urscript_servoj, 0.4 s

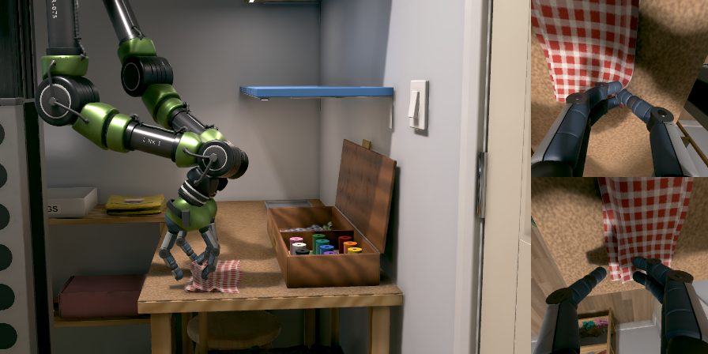R joints 19 -8 84 -10 -113 -16, 318 -317 36, 5 0 -100, 100 -6 5, 36, tips 0 -27 146, 12 26 147, -12 26 147. L joints -48 24 39 28 -93 39, 327 -134 17, -1 -1 -100, -100 5 0, 0, tips 0 5 145, 12 -6 146, -12 -4 145. Torso joints 792. Base. Camera 353 -1629 410, 9 99 -14, 100 -9 -1
servoj([0.3250, -0.1321, 1.4745, -0.1717, -1.9664, -0.2836]) # right
rq_move(182) # right
set_thumb([0.000, -0.027, 0.146]) # right
set_index([0.012, 0.026, 0.147]) # right
set_middle([-0.012, 0.026, 0.147]) # right
servoj([-0.8421, 0.4254, 0.6769, 0.4824, -1.6274, 0.6823]) # left
rq_move(255) # left
set_thumb([0.000, 0.005, 0.145]) # left
set_index([0.012, -0.006, 0.146]) # left
set_middle([-0.012, -0.004, 0.145]) # left
set_torso([0.792])
set_base([0.000, 0.000, 0.0000])

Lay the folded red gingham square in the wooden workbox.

servoj([0.3235, -0.1262, 1.4371, -0.1802, -1.9521, -0.2761]) # right
rq_move(193) # right
set_thumb([0.000, -0.025, 0.146]) # right
set_index([0.012, 0.024, 0.147]) # right
set_middle([-0.012, 0.024, 0.147]) # right
servoj([-0.8427, 0.4313, 0.6593, 0.4813, -1.6177, 0.6780]) # left
set_thumb([0.000, -0.020, 0.129]) # left
set_index([0.012, 0.015, 0.135]) # left
set_middle([-0.012, 0.014, 0.136]) # left
set_base([0.000, 0.000, -0.0002])
